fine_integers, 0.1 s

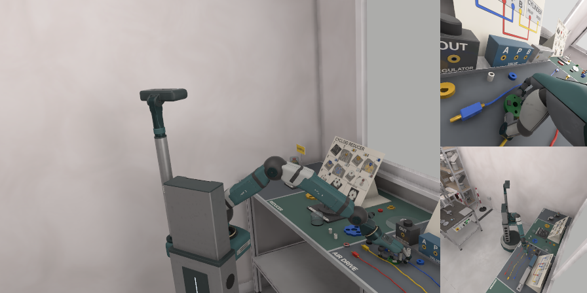R 234 -680 -2, 26 -4 -97, -12 -99 0, 26, tips 16 19 106, 17 75 107, 6 44 66. Base. Camera -1178 -960 906, 77 57 -28, 57 -82 -11
23360,-68021,-202,30892,-1846,4085,2575,1636,1882,10636,1675,7517,10721,628,4398,6552,0,0,0

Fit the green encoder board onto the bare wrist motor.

23481,-68087,-229,29865,-4311,6374,1077,1682,2063,10642,1644,7234,10681,625,4399,6542,2,1,-6
